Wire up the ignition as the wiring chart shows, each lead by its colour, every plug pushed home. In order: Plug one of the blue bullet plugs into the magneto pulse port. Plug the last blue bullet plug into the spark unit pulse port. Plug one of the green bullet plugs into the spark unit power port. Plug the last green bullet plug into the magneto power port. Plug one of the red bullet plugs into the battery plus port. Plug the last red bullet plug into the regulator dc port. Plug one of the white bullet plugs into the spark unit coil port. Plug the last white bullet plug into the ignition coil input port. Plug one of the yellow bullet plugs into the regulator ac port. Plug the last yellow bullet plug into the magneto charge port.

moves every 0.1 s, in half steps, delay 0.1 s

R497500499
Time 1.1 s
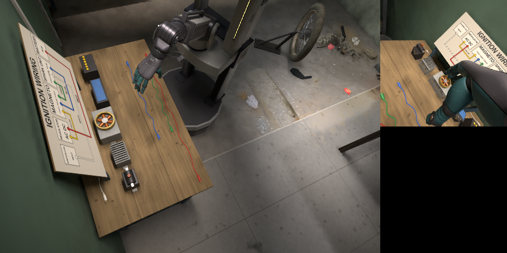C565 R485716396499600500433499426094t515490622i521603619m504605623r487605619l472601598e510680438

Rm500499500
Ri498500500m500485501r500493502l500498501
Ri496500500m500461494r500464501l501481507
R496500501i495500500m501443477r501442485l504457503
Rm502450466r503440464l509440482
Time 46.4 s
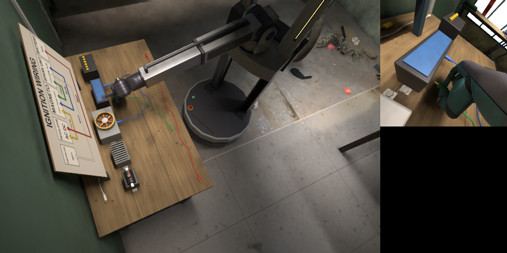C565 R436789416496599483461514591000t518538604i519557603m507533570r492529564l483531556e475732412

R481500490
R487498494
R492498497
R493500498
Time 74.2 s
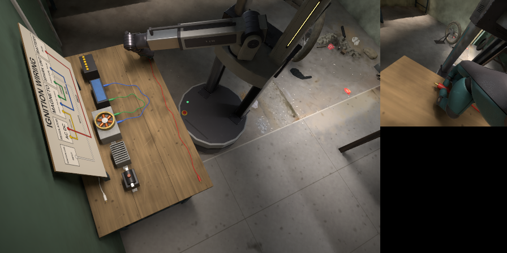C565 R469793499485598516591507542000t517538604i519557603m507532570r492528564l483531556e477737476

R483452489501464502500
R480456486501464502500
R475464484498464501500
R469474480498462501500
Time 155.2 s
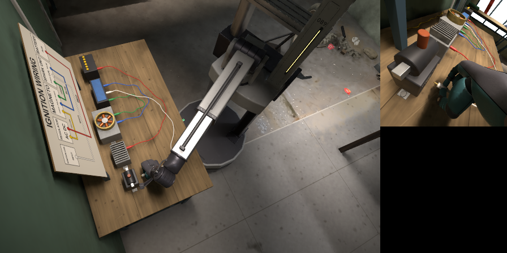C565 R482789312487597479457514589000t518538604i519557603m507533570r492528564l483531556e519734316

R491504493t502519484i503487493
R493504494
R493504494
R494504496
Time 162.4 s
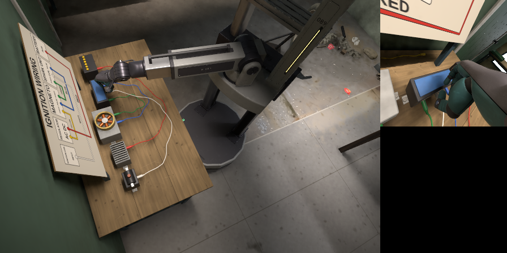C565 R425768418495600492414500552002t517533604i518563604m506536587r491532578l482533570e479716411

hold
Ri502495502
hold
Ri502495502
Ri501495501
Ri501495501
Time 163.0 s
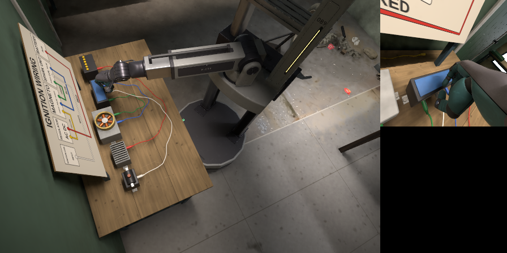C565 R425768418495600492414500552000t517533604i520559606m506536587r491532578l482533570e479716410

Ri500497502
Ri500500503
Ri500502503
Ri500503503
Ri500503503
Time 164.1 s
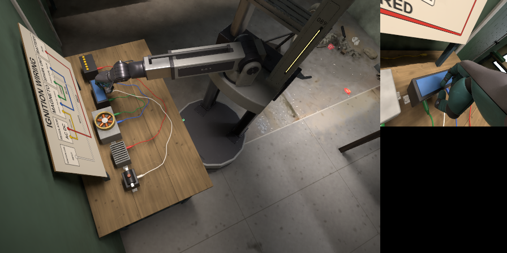C565 R425768416495600493412499548001t518533604i521561616m506536587r491532578l482533570e479716409

R472518438508470503500i500504502
R472524444505470502500i500504502
R473530451503472503500i500504502
R474530459503478503500i500504502
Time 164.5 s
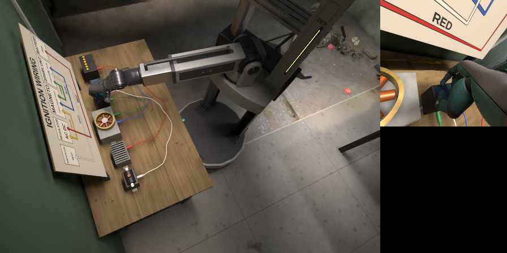C565 R419771404495600497404496528004t518533604i521567619m506536587r491532578l482533570e475720403

R473530468503482503500i500504502
R472530477501484502500i500504502
R469530482501486502500i500505501
R465528486503488503500i500506501
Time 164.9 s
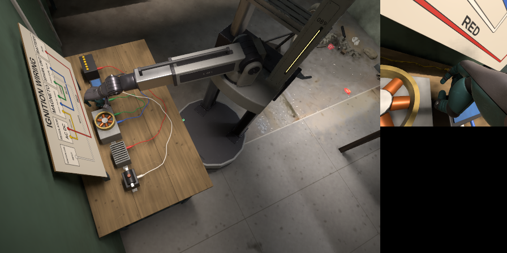C565 R413777397493600498401494514007t518533604i521572621m506536587r491532578l482533570e470725400

R463528488503488503500i500506501
R462528489501488504500
R459528492501486504500i500504501
R455526500500482506500i500505500
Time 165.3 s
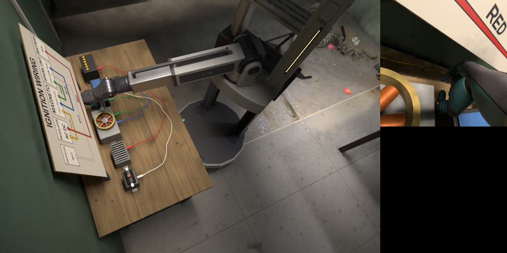C565 R406782396492600500400492506010t518533604i521579623m506536587r491532578l482533570e463730400

R454526509498478507500i500506500
R452524520496472506500i500507500
R451524529492466507500
R452524536490462508500i500505499
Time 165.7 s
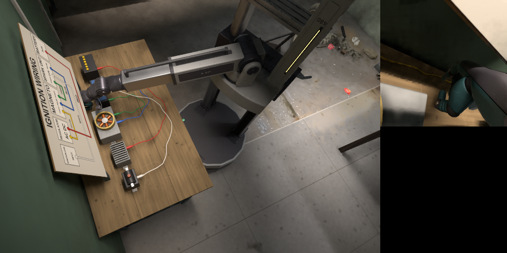C565 R396787397488599497401488489014t518533604i521586623m506536587r491532578l482533570e454736406

R454522537488462509500i500504499
R459516533488468509500
R467512525490476506500
R482508513495486504500
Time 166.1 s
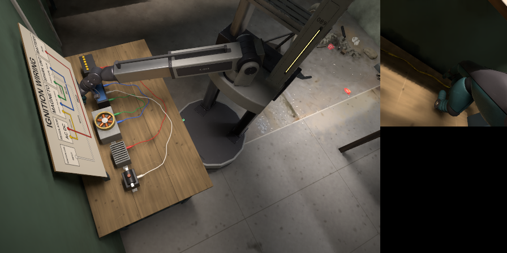C565 R386791405485598487408481465017t517533604i521592622m506536587r491532578l482533570e443742422

R494506502498494501500
hold
hold
hold
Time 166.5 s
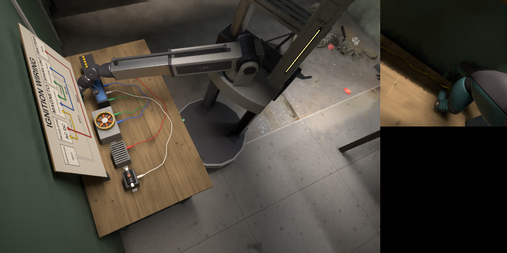C565 R383792407485597484411479460017t517533604i521592622m506536587r491532578l482533570e440743426

hold
R496510495
R493518494501500497500
R494520496504500494500
R499514498505500492500
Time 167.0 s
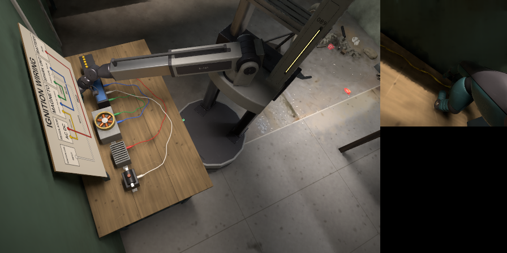C565 R383794406486598484411480460017t518533604i521592622m506536587r491532578l482533570e439744426

R514506503505500490500
R529500508506500487500
R537496514508500486500
R535496512506500487500
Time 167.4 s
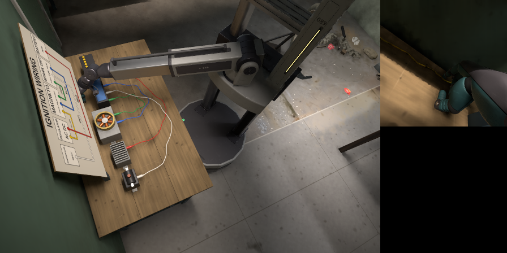C565 R387795408494599488409489459017t518533604i521592622m506536587r491532578l482533570e439743426

R520500507503500492500
R507502502
R501502497501500497500
hold
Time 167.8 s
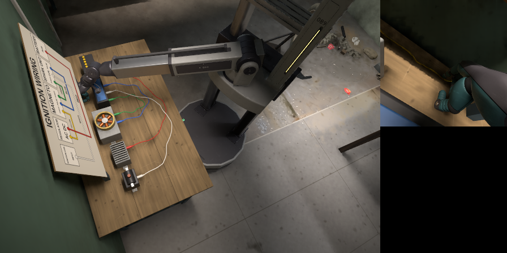C565 R391794410498599490409494459017t518533604i521592622m506536587r491532578l482533570e441741426

R499502496
hold
hold
hold
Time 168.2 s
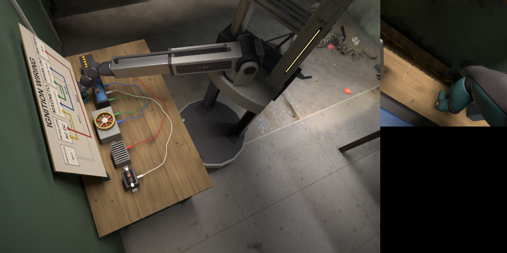C565 R391794410499599490409495459017t518533604i521592622m506536587r491532578l482533570e441741426

R499490496497500508500t500492500i494498500
R496480495494500513500t500495500i494494494
R496484495495500510500t500501500i496491489
Ri500490484
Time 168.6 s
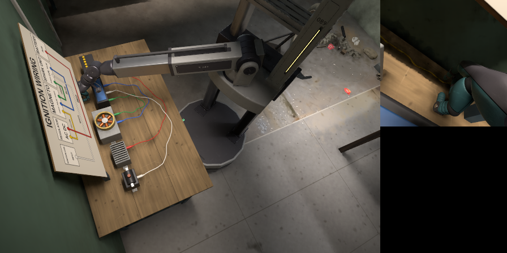C565 R390792410494599488409490459021t518528604i516589622m506536587r491532578l482533570e442740427

Ri501491488
Ri501490493
R501502497i501490498
Ri501491499
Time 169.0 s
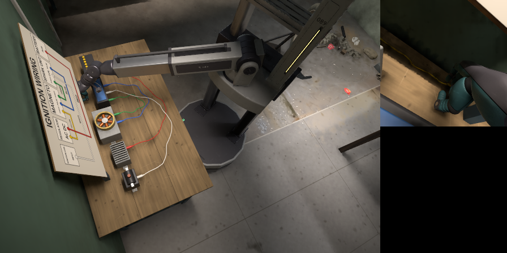C565 R390791409493599487409488459009t518532604i517575606m506536587r491532578l482533570e443740427

Rt500496500
Rt500498499i501495499
Rt500500499i501495499
Rt500502500
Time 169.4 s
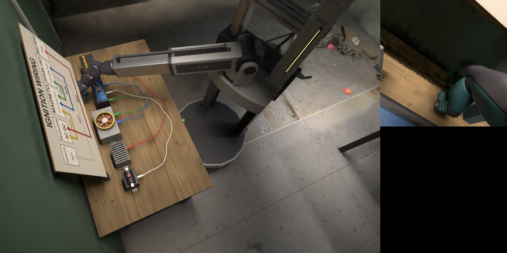C565 R390791410493599487409488459007t518530604i518567605m506536587r491532578l482533570e443740427

Rt500502499i500497499m500500499r500499499
R497504493500502500500t500499500i500499500m500499500
R490512474496514500500t500500499i500498500m500499500
R485520456489524498500t500505498i501493497m500499497r500499496l501499498
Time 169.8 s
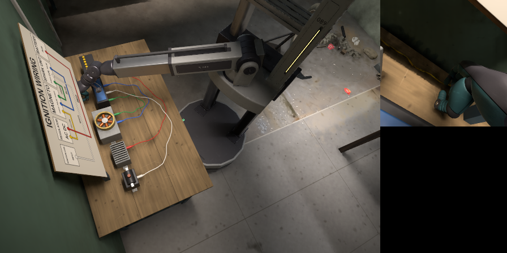C565 R389791409492599486409488461004t518532603i518563604m506536586r491531578l482533570e443740427

R487524456487524499500t500500501i500500501m500501500r500500499l500500501
R491522465490518502500t500500501i500502501m500501501
R497514480494510502500
R498506490498504501500
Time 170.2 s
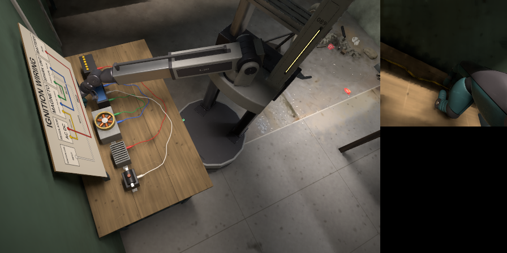C565 R387795401490597480404485476002t518533604i519562605m506536586r491531578l481532570e443745420

R500502496
hold
hold
hold
R494506496502500495500
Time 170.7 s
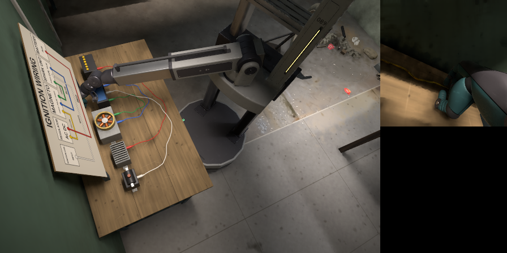C565 R387795401490597479404485477002t518533604i519563605m506536587r491531578l481532570e443745419

R489508494503500492500
R486512492505498490500
R491514493503498490500
R496518495502498493500
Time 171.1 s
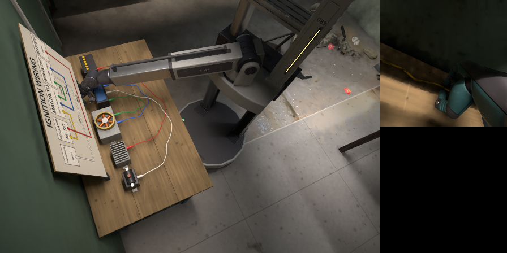C565 R385797400495598481403491476002t518533604i519563605m506536587r491531578l481532570e439745418

R499516496
R499512498
hold
Rt500499502
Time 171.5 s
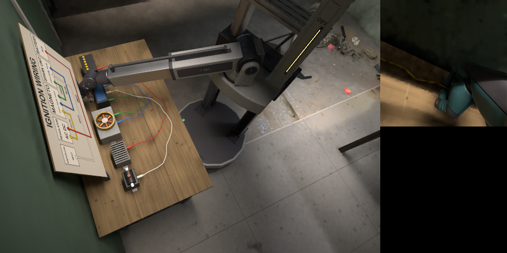C565 R385798400498598481403493476002t518533602i519563605m506536587r491531578l481532570e437746418

Rt499499503
Rt499500502i500498499
Rt499504502i500495499
Rt499504501
Ri500496499
Ri501496499
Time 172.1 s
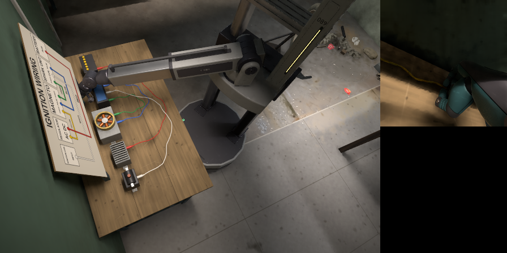C565 R385798400498598481403493476000t518536603i519559604m506536587r491531578l481532570e437746418

R500510496t500502501i501496499
Rt500502502i501496499
Rt500502502i501496499
Rt499502502i500496499
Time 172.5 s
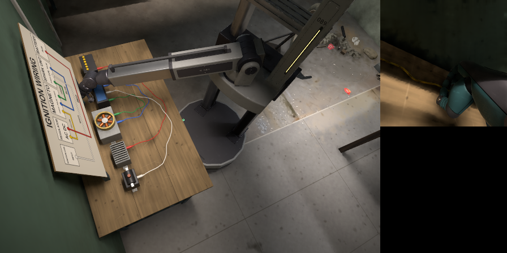C565 R385798400498598481403493476000t518539602i520554603m506536587r491531578l481532570e437746418

Rt499502502i500496499
Rt499502502
Rt500503501
Rt500503501
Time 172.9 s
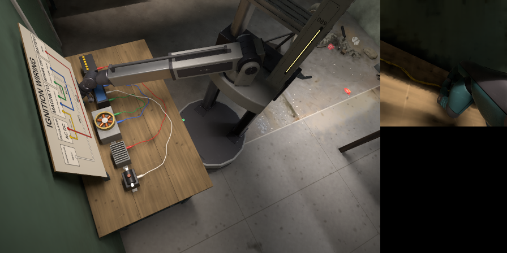C565 R385798400497598481403493476000t517541603i520552603m506536587r491531578l481532570e437746417

Rt500501501
Rt501504498i502493495m500499499r500499498l501500499
Rt502511493i503488490m500498496r500499496l502499496
Rt502516489i504484486m500498496
R500508496m500498496r500499496l502499496
R506508483m500498496r500499496l502500496
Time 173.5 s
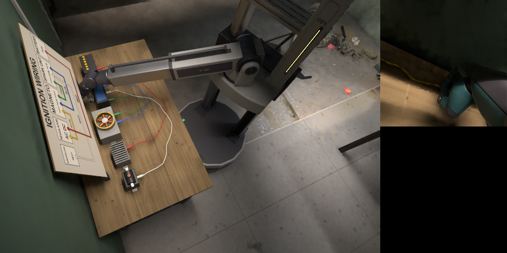C565 R385799400497598481403493476000t518541602i520552603m507535583r491531575l482531567e437746417

R514508469m500499496r500499496l501500496
R522508457m500499496r500499496l501499496
R525508452m500499496r500499496l500499496
R526508450m500499496r500499496
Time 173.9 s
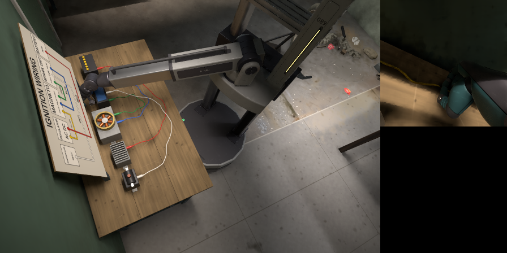C565 R387799395497598481403493476000t518541602i520552603m507533579r491529571l483531562e439746414

R524510450m500499496r500499496l500500498
R523510453m500499496r500500496l501501498
R520510458m500500496r500500496
R513510473
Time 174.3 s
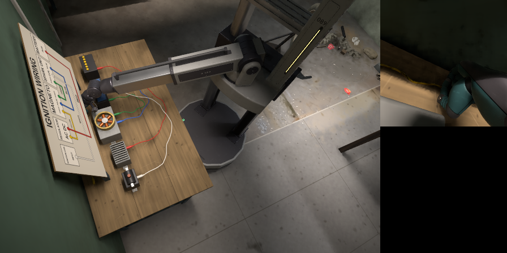C565 R391799387497598481403493476000t518541602i520552603m507532574r492528568l483530558e444746406

Rm500501498r500500497
R503510492m500500498
hold
R502508495l500500501
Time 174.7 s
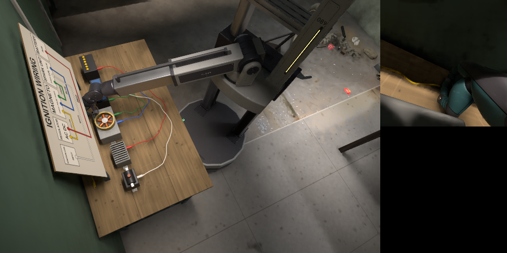C565 R393799384497598481403493476000t518541602i520552603m507532571r492528565l484531556e445746404

R502504495t502511494i503490491m500500503r500501501l500500502
R502502495t500500499i500501498m500502511r500501506l500501509
Rt500494501i499510502m500502510r499502512l499501512
R501500497t499491502i498511502l499501510
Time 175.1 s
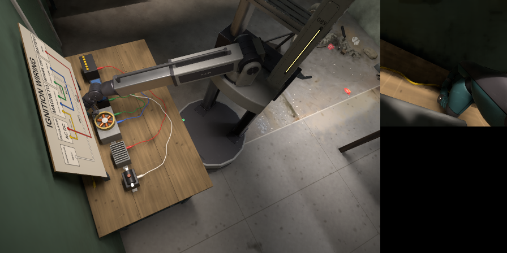C565 R393798383498598481403493475000t518541602i520552603m507532572r492529566l483531557e445746403

Rt500492503m500501503r500502506
Rt500495502m500501503r500501502l500501503
Rt500497501
Rt500497501m499501503l500500502
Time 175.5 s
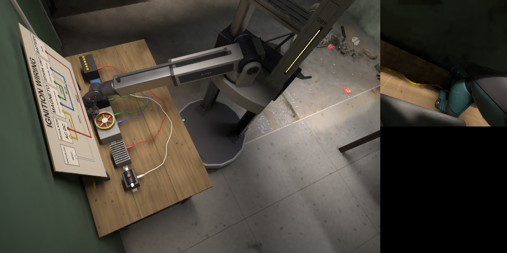C565 R393798383497598481403493475002t517533604i518563605m507535582r491531578l482532569e446745403

Rm499501503
Rm500501503l500500501
R499504498i500499500m500501503
R500496506
R499488515
R490486530494496502500t500500501
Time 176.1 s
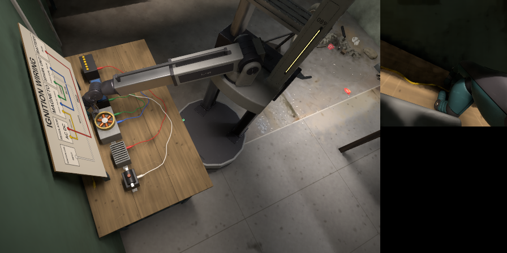C565 R393797385497598481403493476004t518531604i518563605m506536587r491531579l482532570e445745404

R480492542489492504500t500502500
R472496551487490505500
R472496551488488507500
R476496543489490504500
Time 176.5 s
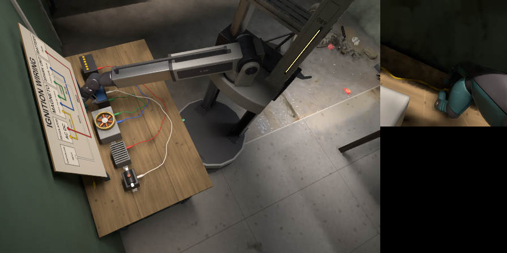C565 R390795392496597475405489472003t518532605i518563605m506536587r491531579l482532570e442744415

R482498532491494504500
R490500514
R497502503498498501500
hold
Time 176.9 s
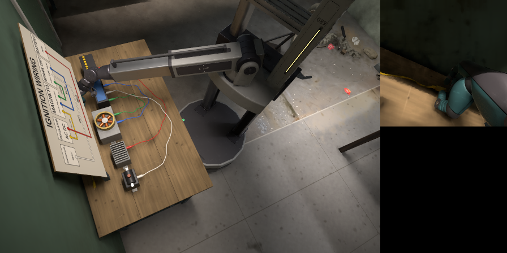C565 R386794399495595469407484467002t518532604i518563605m506536587r491531579l482532570e438745424

hold
R498510494501504497500
R495516493502506495500
R495520493503504492500
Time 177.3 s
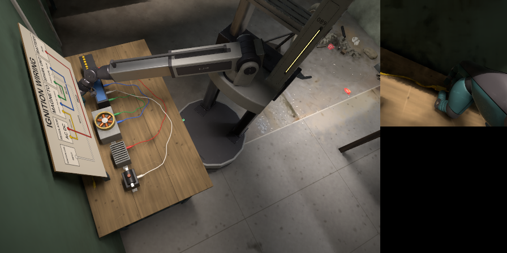C565 R386795399496595469406485469002t518532604i518563605m506536587r491531579l482532570e438746424

R496518495503500492500
R499516496504498494500
R499512496
R500508496501500497500
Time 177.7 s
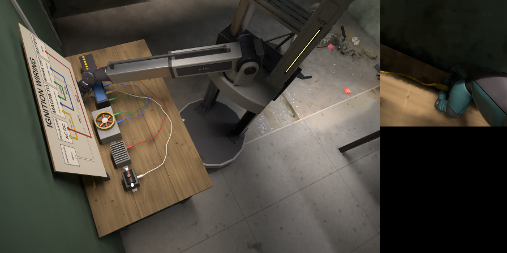C565 R385798399500596471406490468002t518533604i518563605m506536587r491531579l482532570e436747423

hold
hold
hold
Ri500498500
Rt500504500i501495499
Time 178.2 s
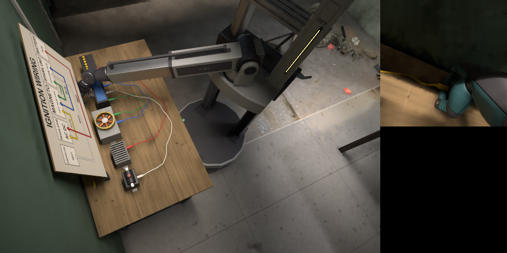C565 R385798399501596471405491469002t518533604i518563605m506536587r491531579l482532570e435747423

hold
Ri501495499
R499504498t500501499i500497498r500500499
Rt501508496i502491495m500499497r500499496l501500498
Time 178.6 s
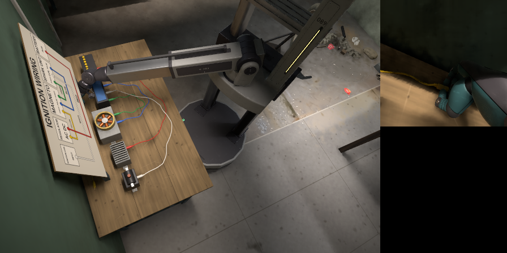C565 R385798399501596471405491468000t518535604i519559604m506536587r491531579l482532570e435747423

Rt501514491i503486490m500498496l501499496
Rt501516490i503485490m500498496r500499496l502499496
R500504496t502518489i503485490m500498496r500499496l502499496
Rt502519488i503486491m500498496r500499496l502500496
